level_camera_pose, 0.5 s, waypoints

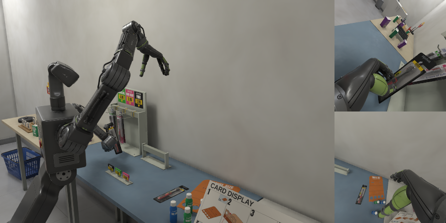R -66 211 1483, 0 100 0, 89 0 45, 96, tips 15 -12 123, 21 106 124, 4 106 125, -13 107 122, -28 104 102. L -370 744 2026, 39 25 88, 88 -37 -29, 16, tips 15 -28 124, 21 -59 126, 4 -59 125, -13 -55 122, -28 -55 110. Base. Camera 863, 0 26 97, 100 1 0
R483553621500600500589500545096t500500500i500500500m500500500r500500500l500500500 L407686757539525588588463471016t500500500i500500500m500500500r500500500l500500500 B500500500

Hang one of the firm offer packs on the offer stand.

L403682763564506576577493436001t500495499i500503499m500501500r500501500
